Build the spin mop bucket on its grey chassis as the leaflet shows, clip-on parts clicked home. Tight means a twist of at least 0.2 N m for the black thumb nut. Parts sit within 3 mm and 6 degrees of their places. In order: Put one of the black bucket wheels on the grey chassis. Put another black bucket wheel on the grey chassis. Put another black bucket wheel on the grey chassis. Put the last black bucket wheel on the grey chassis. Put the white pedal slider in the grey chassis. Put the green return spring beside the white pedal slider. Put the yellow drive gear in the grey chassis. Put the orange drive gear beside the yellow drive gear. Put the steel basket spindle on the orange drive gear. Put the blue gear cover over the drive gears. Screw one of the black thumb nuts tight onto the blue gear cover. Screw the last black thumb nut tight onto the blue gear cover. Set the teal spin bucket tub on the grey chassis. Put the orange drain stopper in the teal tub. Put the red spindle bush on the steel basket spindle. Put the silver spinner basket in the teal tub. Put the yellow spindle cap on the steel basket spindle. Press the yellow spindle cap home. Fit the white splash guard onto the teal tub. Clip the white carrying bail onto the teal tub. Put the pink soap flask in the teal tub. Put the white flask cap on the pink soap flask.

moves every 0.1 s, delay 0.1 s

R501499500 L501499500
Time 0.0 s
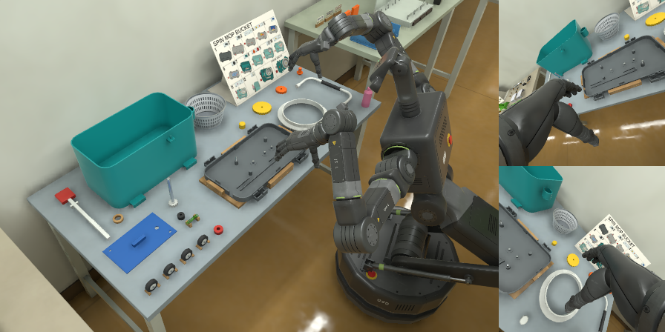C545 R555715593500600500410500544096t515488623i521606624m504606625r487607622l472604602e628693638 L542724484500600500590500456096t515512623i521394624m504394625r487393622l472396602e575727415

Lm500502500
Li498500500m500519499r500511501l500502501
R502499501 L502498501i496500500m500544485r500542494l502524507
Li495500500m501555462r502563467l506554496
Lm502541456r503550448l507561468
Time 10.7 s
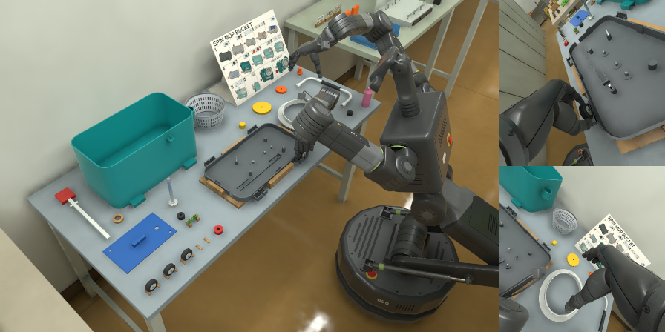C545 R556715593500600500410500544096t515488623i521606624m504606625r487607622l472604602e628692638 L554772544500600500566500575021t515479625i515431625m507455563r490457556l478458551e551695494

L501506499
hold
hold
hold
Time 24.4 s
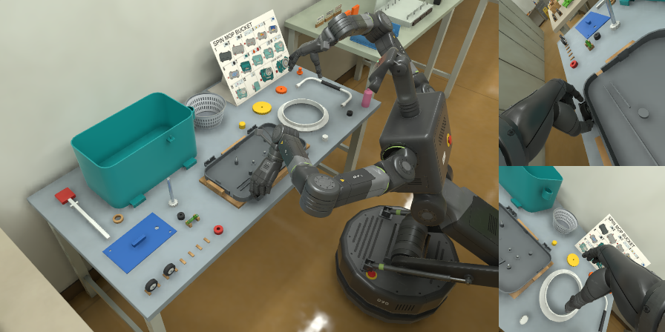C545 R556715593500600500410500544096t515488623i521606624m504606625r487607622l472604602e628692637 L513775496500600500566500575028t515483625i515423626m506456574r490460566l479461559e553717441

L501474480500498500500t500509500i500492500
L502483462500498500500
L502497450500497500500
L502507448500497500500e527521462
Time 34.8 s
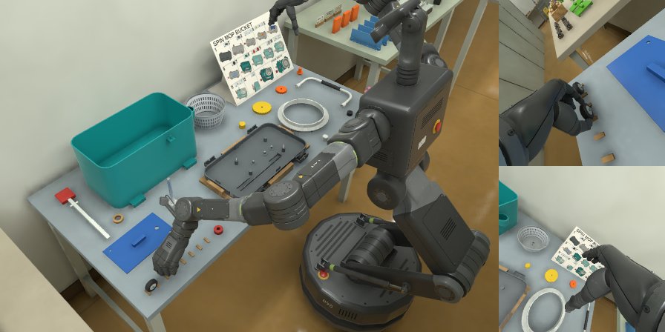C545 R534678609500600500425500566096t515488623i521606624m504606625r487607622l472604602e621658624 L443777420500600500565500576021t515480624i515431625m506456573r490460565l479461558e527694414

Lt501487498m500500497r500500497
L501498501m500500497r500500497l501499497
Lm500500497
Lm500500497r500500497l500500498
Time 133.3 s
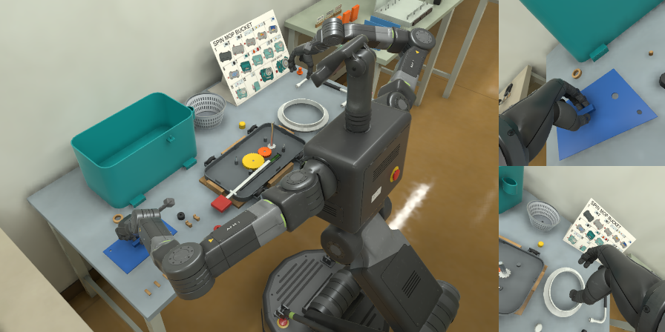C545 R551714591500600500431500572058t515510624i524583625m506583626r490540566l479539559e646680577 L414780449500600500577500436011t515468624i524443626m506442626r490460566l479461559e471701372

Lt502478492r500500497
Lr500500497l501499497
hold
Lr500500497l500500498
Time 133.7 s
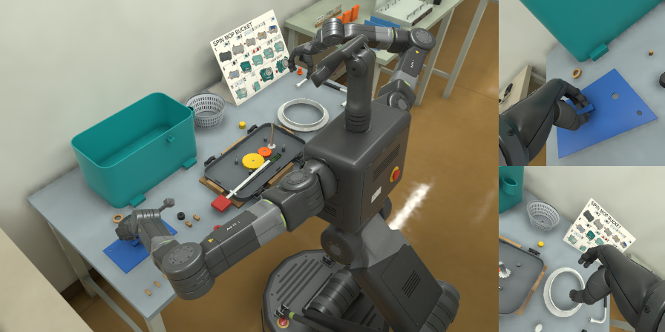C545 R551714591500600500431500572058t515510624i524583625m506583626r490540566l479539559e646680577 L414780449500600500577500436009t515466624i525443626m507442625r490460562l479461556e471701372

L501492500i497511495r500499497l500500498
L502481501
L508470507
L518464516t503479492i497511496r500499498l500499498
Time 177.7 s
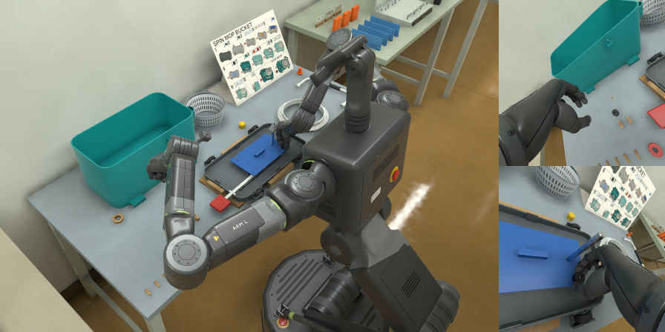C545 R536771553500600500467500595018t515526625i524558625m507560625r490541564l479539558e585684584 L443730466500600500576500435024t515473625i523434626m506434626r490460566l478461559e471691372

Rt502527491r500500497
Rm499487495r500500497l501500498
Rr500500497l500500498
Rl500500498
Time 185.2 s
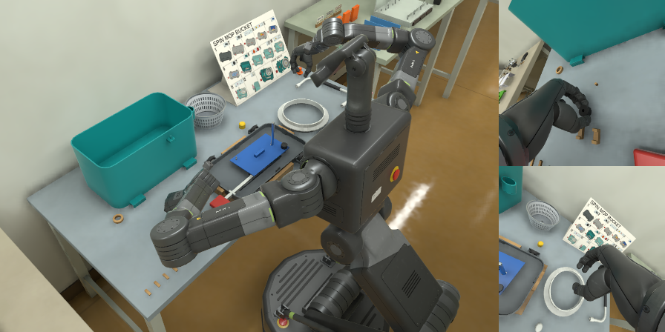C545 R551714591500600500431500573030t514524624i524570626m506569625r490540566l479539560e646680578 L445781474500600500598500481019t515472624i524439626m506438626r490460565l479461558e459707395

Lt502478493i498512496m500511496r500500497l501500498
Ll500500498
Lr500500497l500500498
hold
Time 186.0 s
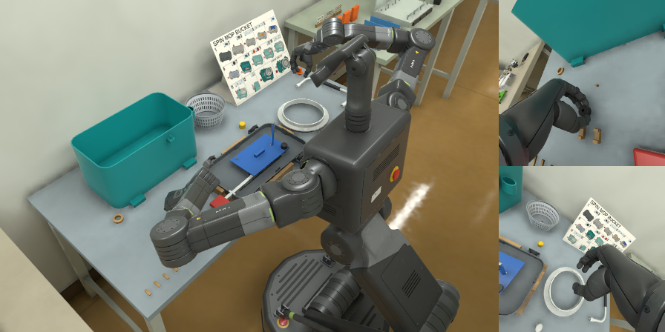C545 R551714591500600500431500573030t514524624i524570626m506569625r490540566l479539560e646680578 L445778474500600500598500481017t515471624i525440626m506438625r490459558l479459553e459706394

L522465528
L529474537
L532484541r500499499
L534491544e494503558
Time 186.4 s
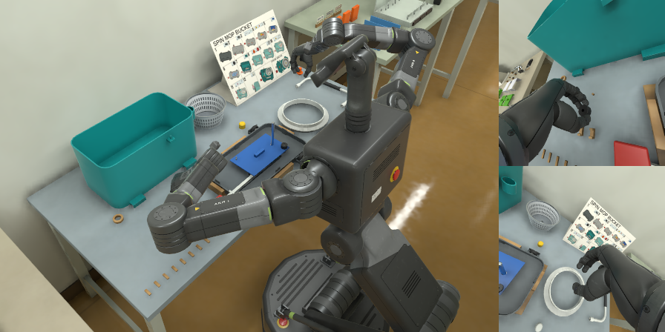C545 R551714591500600500431500573030t514524624i524570626m506569625r490540566l479539560e646680578 L453765484500600500598500481017t515471624i525440626m506438625r490459557l478458551e456702404

L534495544e498503559
L534497544e502505560
L534499543e507507558
L534499543e511507557
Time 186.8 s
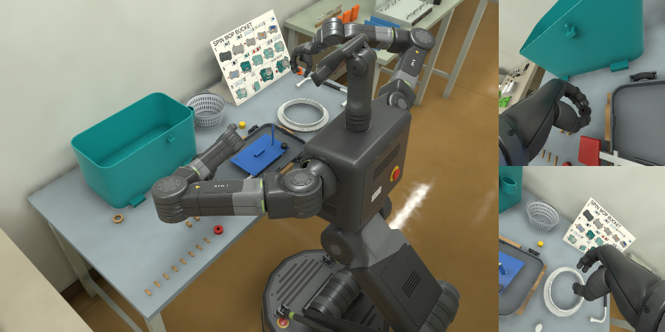C545 R551714591500600500431500573030t514524624i524570626m506569625r490540566l479539560e646680578 L466763502500600500598500481017t515471624i525440626m506438625r490458556l478458551e455704428

L534499543e515506555
L534500542e519506554
L532499541e522505549
L531499539e523504545
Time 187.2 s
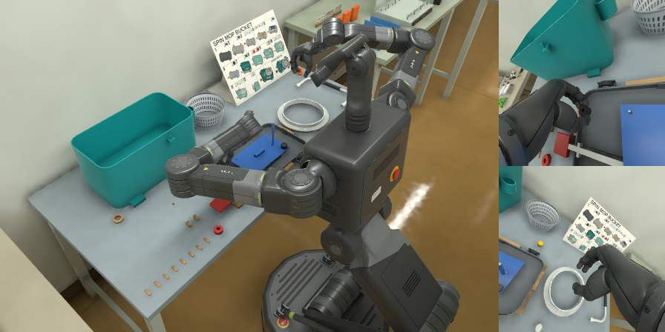C545 R551714591500600500431500573030t514524624i524570626m506569625r490540566l479539560e646680577 L480763521500600499598500481017t515471624i525440626m506438625r490458556l478458551e460707451

L526500532e521504536
L519503523e517504526
L511503513
L504503504
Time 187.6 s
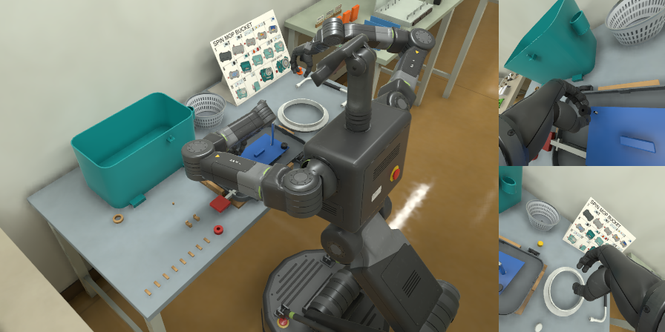C545 R551714592500600499431500573030t514524624i524570626m506569625r490540566l479539560e646680578 L490763535500600499598500481017t515471624i525440626m506438625r490458556l478458551e469708466

L500500500
hold
hold
hold
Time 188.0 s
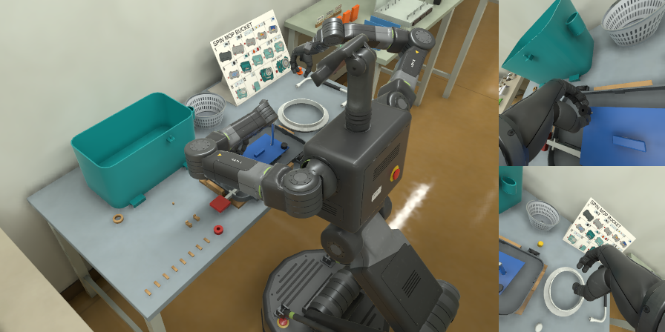C545 R551714591500600500431500573030t514524624i524570626m506569625r490540566l479539560e646680578 L491764536500600500598500481017t515471624i525440626m506438625r490458556l478458551e470709467

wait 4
L499501498
L499503498
L500506498i497512496r500499500
L500507499
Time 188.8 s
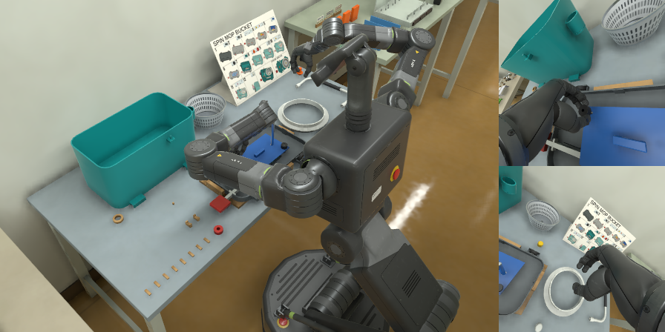C545 R551714591500600499431500573030t514524624i524570626m506569625r490540566l479539560e646680578 L491765536500600500598500481017t515471624i525440626m506438625r490458556l478458551e470709467

L500507499
L500506499
hold
L500501499
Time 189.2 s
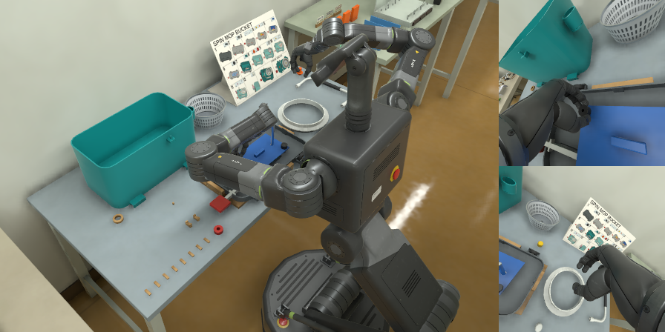C545 R551714591500600499431500573030t514524624i524570626m506569625r490540566l479539560e646680578 L491768536500600500598500481017t515471624i524440626m506438625r490457556l478458551e470711467

hold
hold
L500502499
L500505499500504500500
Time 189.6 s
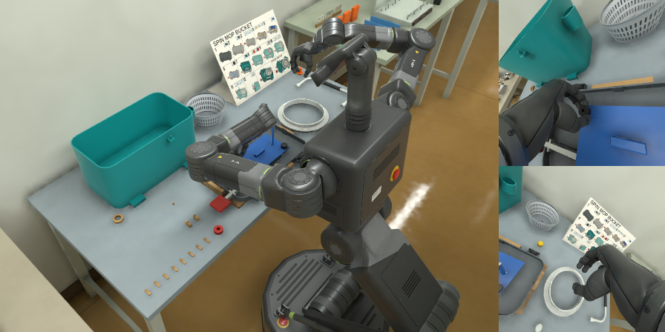C545 R551714591500600499431500573030t514524624i524570626m506569625r490540566l479539560e646680578 L491769536500600500598500481017t515471624i524440626m506438625r490457556l478458551e470711467

L500504499500522500500
L500501498500542500500e479486472
L500498498500553500500
L500498498500556500500e477482461
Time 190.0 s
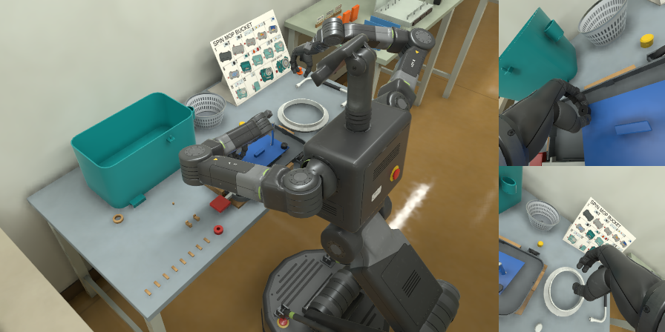C545 R551714591500600499431500573030t514524624i524570626m506569625r490540566l479539560e646680578 L491770536500600499584500445017t517471624i524440626m506438625r490457556l478458551e466709462

L500499498500556500500
L500499498500555499500e485481468
L500498498500549499500t499478493m500510496e491475480
L500499498500542499500
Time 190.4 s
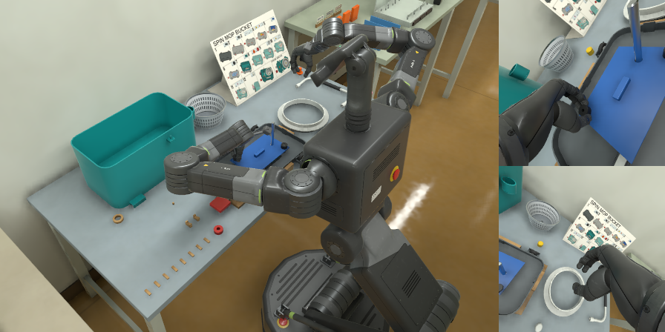C545 R551714591500600499431500573030t514524624i524570626m506569625r490540566l479539560e646680578 L491771536499600499522499402017t517471624i524440626m506438625r490457556l478458551e458702447

L500498498501535499500e499477498
L499498499501523499500
hold
hold
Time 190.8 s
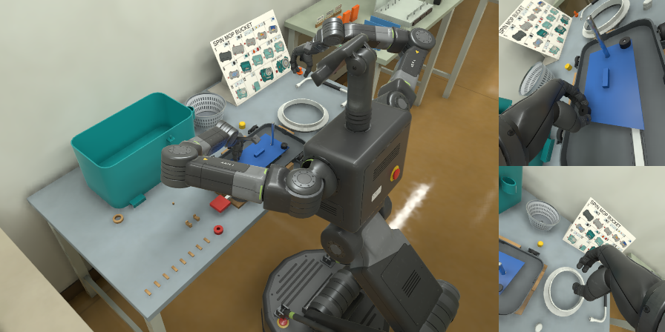C545 R551714591500600499431500573030t514524624i524570626m506569625r490540566l479539560e646680577 L491771536500600499481499402017t516471624i524440626m506438626r490457556l478458551e457694445

hold
L499498499500500500500t499488497i499507498m500506498
L499498499500498500500t500499500i500501500m500501500
L500499499500485500500t500501500i500499500m500499500e499518496
L500500499500470500500t500501500i500499500m500498500e500539494
L499499499500459500500t500501499i499498499m500498499e504548499
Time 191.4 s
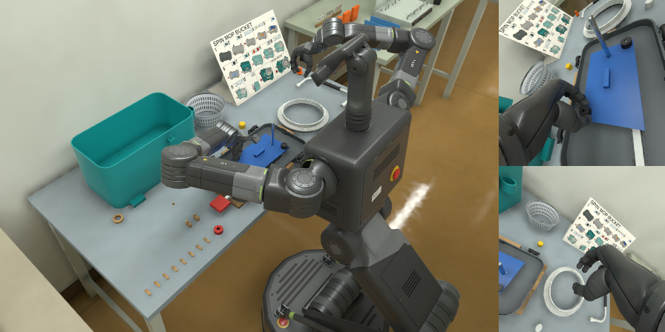C545 R551714591500600499431500573030t514524624i524570626m506569625r490540566l479539560e646680577 L491770536500600499488499401020t516473625i524438626m506437626r490457556l478458551e457696444

L499499499500452501500t500502500i499497500m500498500
L499498501501453501500t500507500i500490500m500493500r500502502l500501501
L497499505501470501500t500510500i500484499m500488500r500501504l500502505
L495500507t499507499i500489499r500503505l500501504
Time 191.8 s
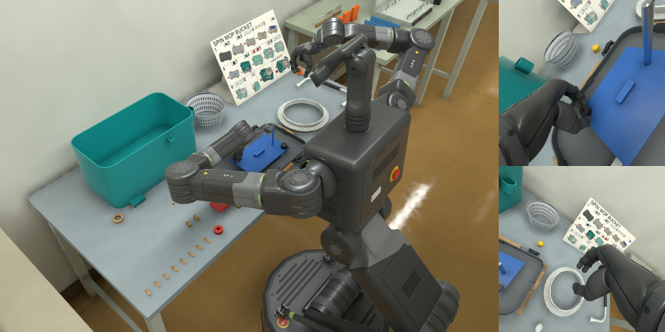C545 R551714591500600500431500573030t514524624i524570626m506569625r490540566l479539560e646680578 L491770536500600500548500412027t516476625i524434626m506433626r490458557l478459551e460711447

L494501507t499503500i500496500r500501506l501502504
L494500504m500499500l501501504
L492500501i500501500r500499503l501501504
L489500499r500500502
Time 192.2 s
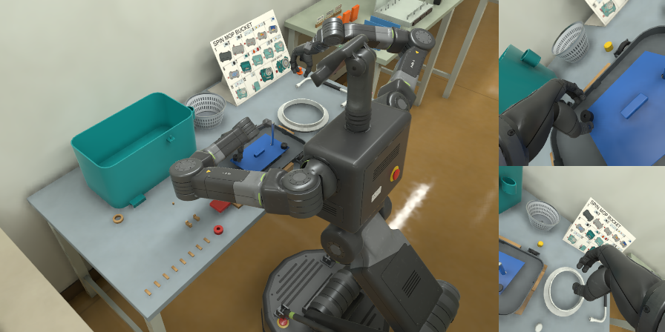C545 R551714591500600500431500573030t514524624i524570626m506569625r490540566l479539560e646680578 L489771539500600500556500417048t515487625i524423626m506423626r490460563l479461557e461712450

L488500501t498493500r500500502
L488499504t498491499
L491499509t499488499
L495499512t501487499
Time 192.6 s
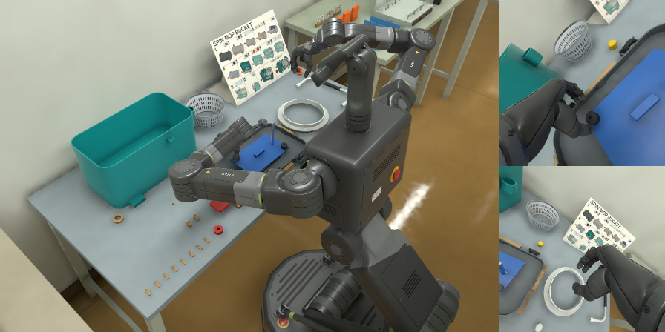C545 R551714591500600500431500573030t514524624i524570626m506569625r490540566l479539560e646680578 L485771539500600499556500417051t513490625i524424625m506424626r490460566l479461559e461712449

L502498514t504489499
L508498512t506492499e505497513
L514498508t507496500
L516499502t507501501
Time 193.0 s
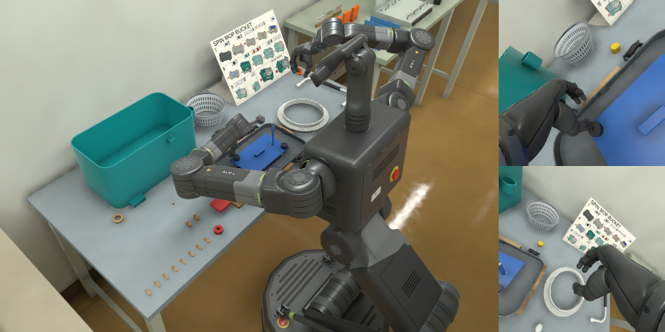C545 R551714591500600499431500573030t514524624i524570626m506569625r490540566l479539560e646680578 L484771544500600500556500417037t511476623i524424625m506424626r490460566l479461559e462712453

L515500495t505505501
L511500490t503508501
L506500487t500509501
L502500486t498511502
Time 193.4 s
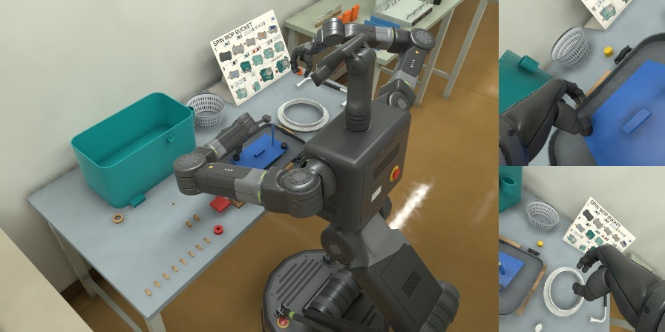C545 R552714592500600499431500573030t514524624i524570626m506569625r490540566l479539560e646680577 L489770544500600500556500417034t519473623i524424625m506424626r490460566l479461559e463712455

L498501487t495512502
L494501488t493511501
L489501491500500500500t491509500
L487500494t489504500
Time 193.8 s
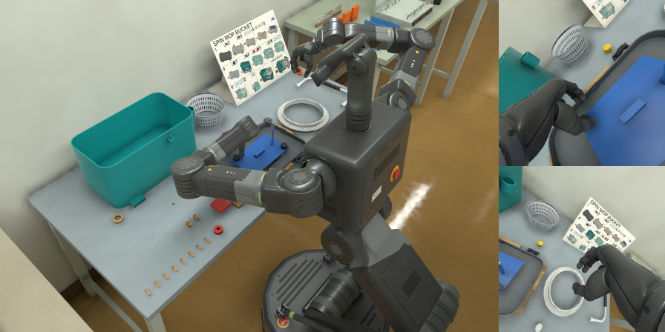C545 R552714591500600500431500573030t514524624i524570626m506569625r490540566l479539560e646680578 L490771540500600500556500417045t523484625i524424625m506424626r490460566l479461559e462712452

L486499499t489499499
L488499504t492494499
L492499509t496492499
L497498511t500492500
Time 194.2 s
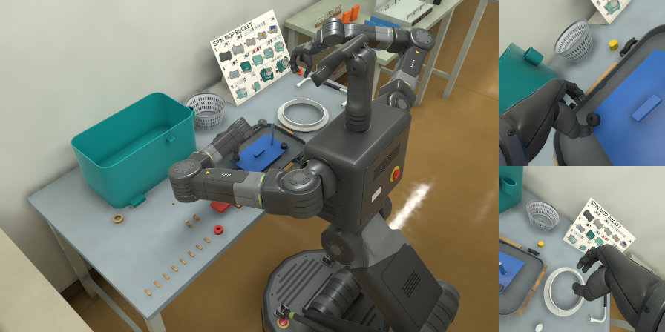C545 R551714591500600500431500573030t514524624i524570626m506569625r490540566l479539560e646680578 L484771539500600500556500417051t510490624i524424625m506424626r490460566l479461559e461712449

L502498512t503492500e504496512
L507498511t506493500
L512499507t508495500
L515499502t510498501
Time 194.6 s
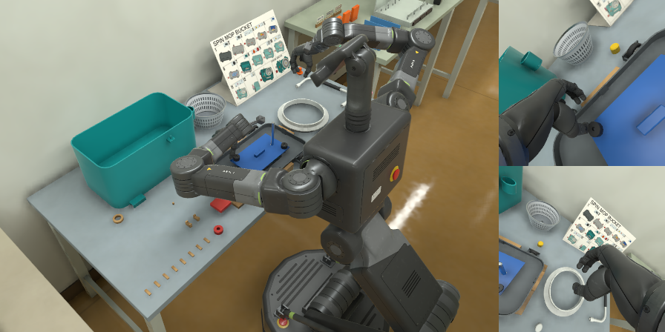C545 R551714591500600499431500573030t514524624i524570626m506569625r490540566l479539560e646680577 L484771544500600500556500417043t507482623i524424625m506424626r490460566l479461559e462711453

L515500495t510502501
L513501490t509507502
L508501486t506511502
L502501486t501511502
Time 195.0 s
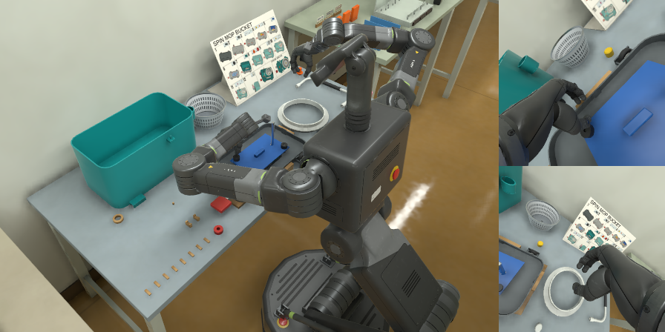C545 R552714592500600499431500573030t514524624i524570626m506569625r490540566l479539560e646680577 L489770544500600500556500417035t518474623i524424625m506424626r490460566l479461559e463712455

L497501487t497511501
L494501488t494509500
L490500491t492507500
L487500494t490503500
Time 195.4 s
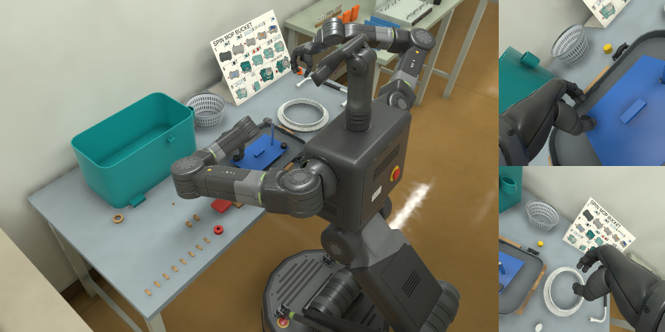C545 R552714591500600500431500573030t514524624i524570626m506569625r490540566l479539560e646680578 L489771540500600500556500417046t524485625i524424625m506424626r490460566l479461559e462712451

L486499499t490498500
L487499503t491494499
L491499508t495491499
L495498511t498489499
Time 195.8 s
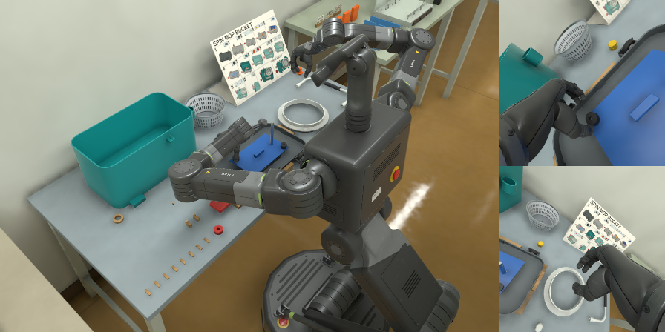C545 R551714591500600500431500573030t514524624i524570626m506569625r490540566l479539560e646680578 L485771539500600500556500417053t513492625i524424625m506424626r490460566l479461559e461712449

L501498513t501489499e504497512
L507498512t505489500e505497513
L512498508t507492500
L515498503t510495501
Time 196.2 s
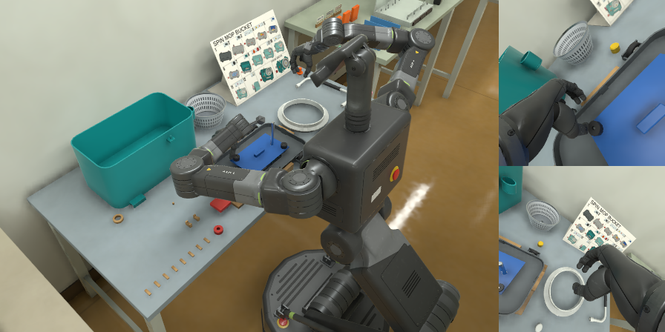C545 R551714591500600499431500573030t514524624i524570626m506569625r490540566l479539560e646680577 L484771544500600500556500417043t506482623i524424625m506424626r490460566l479461559e462711453

L515500496t510500501
L512500490t507505501
L508500487t505509502
L502501486t502511502
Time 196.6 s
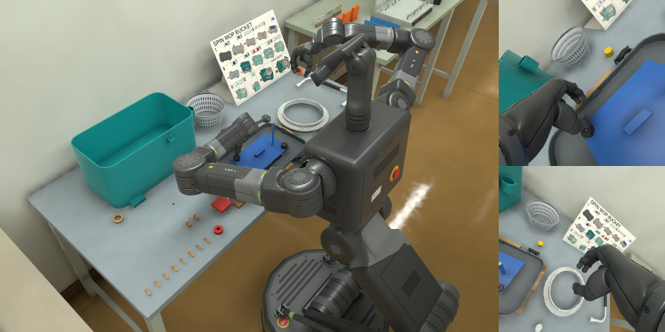C545 R552714592500600499431500573030t514524624i524570626m506569625r490540566l479539560e646680577 L489770544500600500556500417033t517472623i524424625m506424626r490460566l479461559e463712455

L498501486t498513502
L495501487t495513501
Lt492511500
Lt490507500
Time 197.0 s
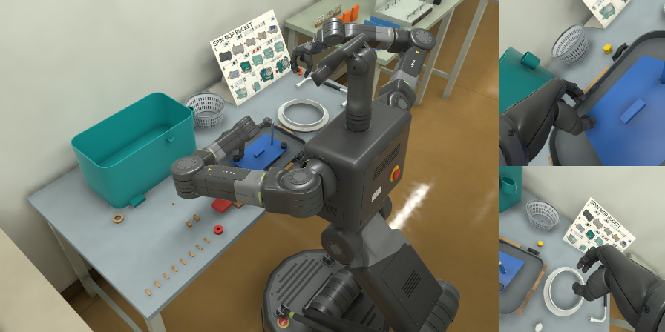C545 R552714591500600500431500573030t514524624i524570626m506569625r490540566l479539560e646680578 L490770540500600500556500417044t524483625i524424625m506424626r490460566l479461559e462712451

Lt490501500
L498500498t492498500
Lt494495499
Lt496493499
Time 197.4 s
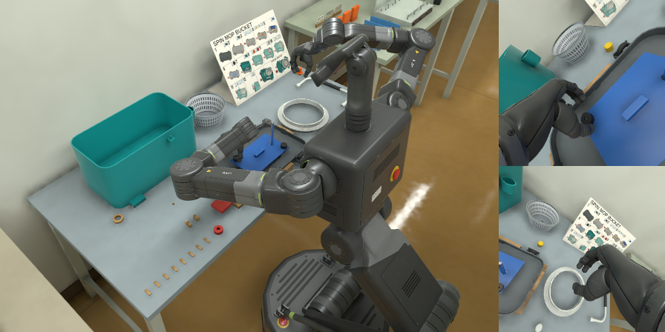C545 R551714591500600500431500573030t514524624i524570626m506569625r490540566l479539560e646680578 L489771539500600500556500417052t514491625i524424625m506424626r490460566l479461559e461712451

L496499498t498492499
L491499498t498491500
L488498499t500491500
L488498503t500490500
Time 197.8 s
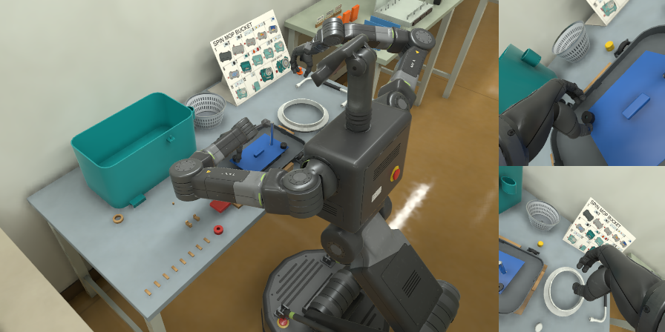C545 R551714591500600499431500573030t514524624i524570626m506569625r490540566l479539560e646680577 L488771539500600500556500417050t512489624i524424625m506424626r490460566l479461559e461712450

L490498507t501489499
L494498511t503489499
L500498513t505491499e504497512
L506498513t506493500e505497514
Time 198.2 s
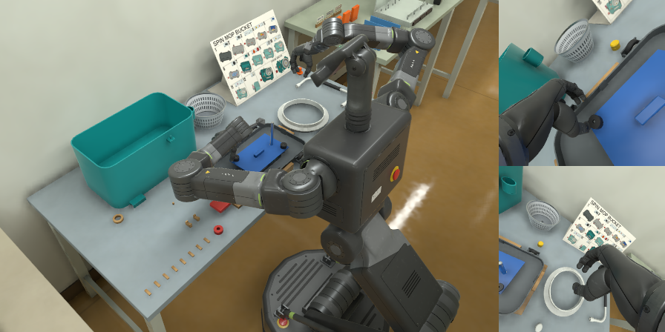C545 R551714591500600500431500573030t514524624i524570626m506569625r490540566l479539560e646680577 L483771541500600500556500417044t510482624i524424625m506424626r490460566l479461559e461712450

L511499509t506498500
L514499504t506501501
L514499497t505505501
L512499492t503507501
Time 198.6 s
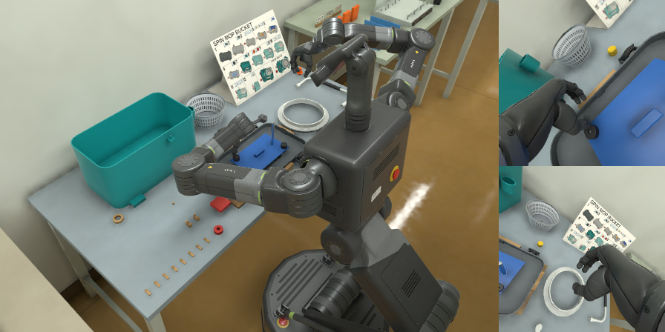C545 R551714592500600499431500573030t514524624i524570626m506569625r490540566l479539560e646680577 L486771545500600500556500417035t515474623i524424625m506424626r490460566l479461559e463711454

L508500489t501509501
L503500487t499510501
L500500486t496512501
L495501487t493512501
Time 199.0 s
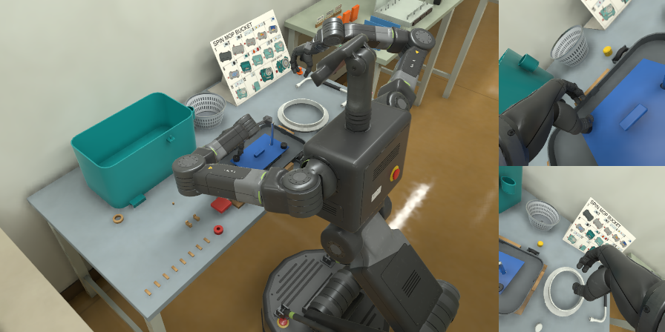C545 R552714592500600499431500573030t514524624i524570626m506569625r490540566l479539560e646680578 L490770543500600500556500417037t522475624i524424625m506424626r490460566l479461559e462712454

L490501490t492510500
L487500493t489506500
L486499497t488501500
L486499502t490496500
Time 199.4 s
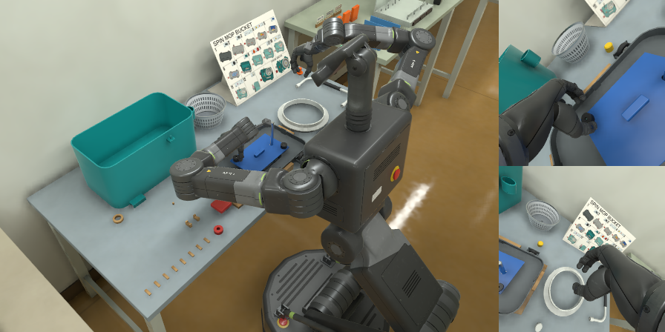C545 R552714591500600500431500573030t514524624i524570626m506569625r490540566l479539560e646680578 L488771539500600500556500417052t520491624i524424625m506424626r490460566l479461559e461712450

L490499507t495493500
L494499510t499493500
L500498512t502493500e504496511
L505498512t504493500
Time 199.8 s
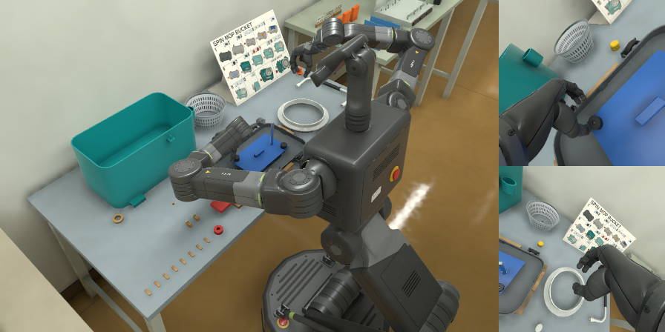C545 R551714591500600499431500573030t514524624i524570626m506569625r490540566l479539560e646680578 L483771541500600500556500417049t508488624i524424625m506424626r490460566l479461559e461712450

L510498509t507493500
L514499504t509495500
L515499498t512498500
L516499494t515500501
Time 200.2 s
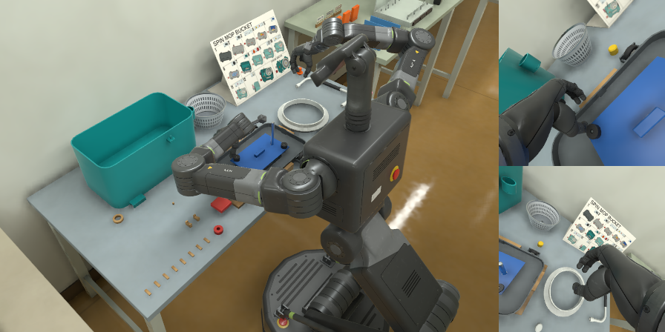C545 R551714591500600499431500573030t514524624i524570626m506569625r490540566l479539560e646680577 L485771545499600500556500417041t504480623i524424625m506424626r490460566l479461559e463711454

L514499490t517505501
L509502487t513511502
L503502485t509516503
L496501486t502516502
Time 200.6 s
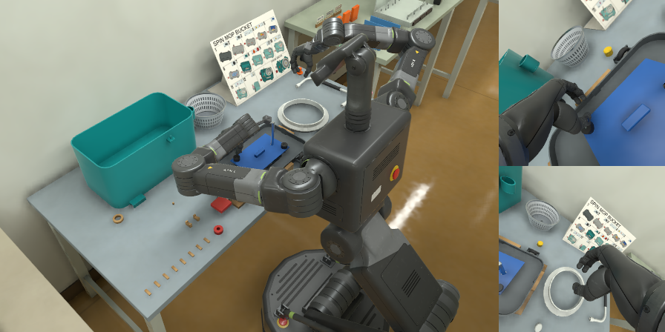C545 R552715592500600499431500573030t514524624i524570626m506569625r490540566l479539560e647680577 L490770543500600500556500417033t522472622i524424625m506424626r490460566l479461559e463712454

L491500490t498512501
L489500494t496508501
L488499498
L488499502t493499500
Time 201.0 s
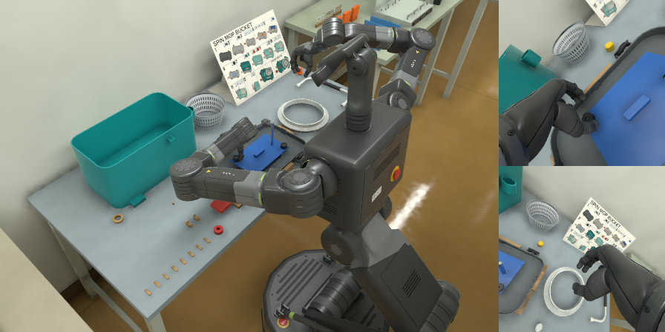C545 R551714591500600500431500573030t514524624i524570626m506569625r490540566l479539560e646680577 L488771539500600500556500417051t526490624i524424625m506424626r490460566l479461559e461712450

L490499506t492494500
L492498510t490489500e501496507
L496498512t489484500e503496511
L499498514t488478500
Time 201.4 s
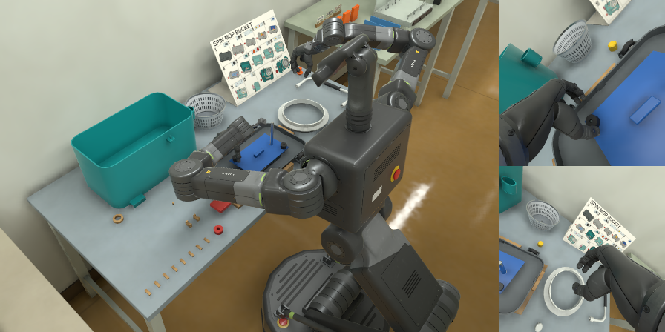C545 R552714591500600500431500573030t514524624i524570626m506569625r490540566l479539560e646680577 L485771541501600500556499417062t522501624i524424625m506424626r490460566l479461559e461711450

L502498512t490472499
L505498509t493467498
L506497504t498463497
L506497500t503460496
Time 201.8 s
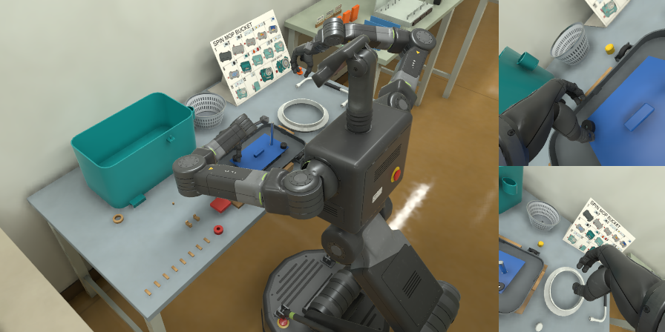C545 R552714591500600500431500573030t514524624i524570626m506569625r490540566l479539560e646680577 L488771543500600499556499417064t509503623i524424625m506424626r490460566l479461559e463712454

L506497495t507460495
L507497492t510461494
L504497487t511464494
L499498483501499500500t511469494
